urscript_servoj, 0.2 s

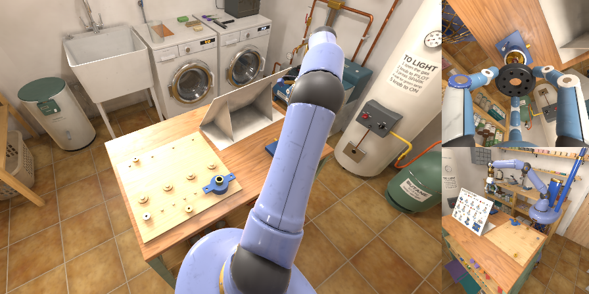R joints 52 43 4 57 -3 80 9, 433 -447 241, 0 0 -100, 54 -84 0, 65, tips 0 -40 146, 35 20 146, -35 20 147. Torso joints 592. Base. Head -29 49. Camera 8 114 754, 58 -32 -75, -48 -88 0
servoj([0.9155, 0.7578, 0.0757, 0.9882, -0.0480, 1.3965, 0.1519])
rq_move(139)
set_thumb([0.000, -0.040, 0.146])
set_index([0.035, 0.020, 0.146])
set_middle([-0.035, 0.020, 0.147])
set_torso([0.592])
set_base([0.000, 0.000, 0.0000])
set_head([-0.4989, 0.8492])

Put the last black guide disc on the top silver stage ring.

servoj([0.9202, 0.7776, 0.0709, 1.0475, -0.0480, 1.3202, 0.1467])
rq_move(165)
set_thumb([0.000, -0.032, 0.144])
set_index([0.024, 0.014, 0.143])
set_middle([-0.024, 0.014, 0.144])
